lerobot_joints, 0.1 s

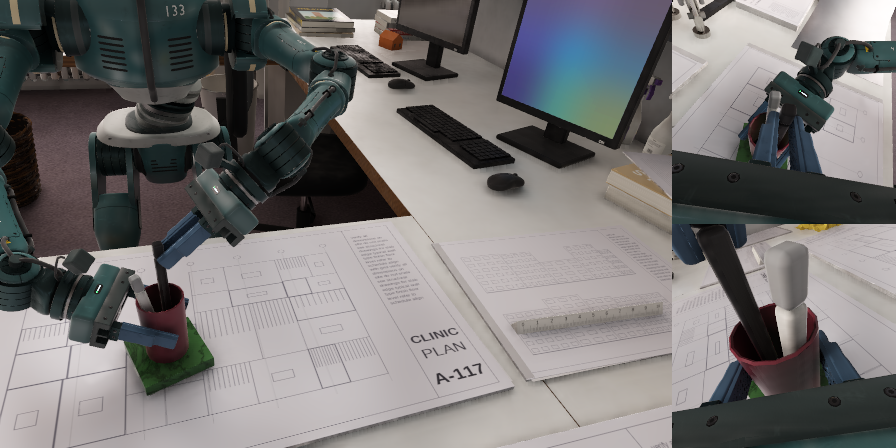R joints 67 11 -77 32 -32 52 -94, 664 5 80, 25 92 -32, 97 -26 1, 62. L joints 86 21 -89 56 131 -50 121, 647 7 188, 20 -79 -58, -97 -25 0, 13. Torso joints 316. Camera 1194 34 597, -78 30 -56, 31 95 8
{"right_j1.pos": 67.4, "right_j2.pos": 11.3, "right_j3.pos": -76.7, "right_j4.pos": 32.3, "right_j5.pos": -31.9, "right_j6.pos": 51.9, "right_j7.pos": -94.3, "right_grip.pos": 56, "left_j1.pos": 86.0, "left_j2.pos": 21.4, "left_j3.pos": -88.7, "left_j4.pos": 55.6, "left_j5.pos": 131.4, "left_j6.pos": -50.4, "left_j7.pos": 121.3, "left_grip.pos": 12, "t1.pos": 315.7}

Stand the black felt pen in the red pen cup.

{"right_j1.pos": 67.4, "right_j2.pos": 11.3, "right_j3.pos": -76.7, "right_j4.pos": 32.3, "right_j5.pos": -31.9, "right_j6.pos": 51.9, "right_j7.pos": -94.3, "right_grip.pos": 51, "left_j1.pos": 83.7, "left_j2.pos": 21.3, "left_j3.pos": -88.2, "left_j4.pos": 55.2, "left_j5.pos": 130.9, "left_j6.pos": -49.5, "left_j7.pos": 119.6, "left_grip.pos": 0, "t1.pos": 315.8}
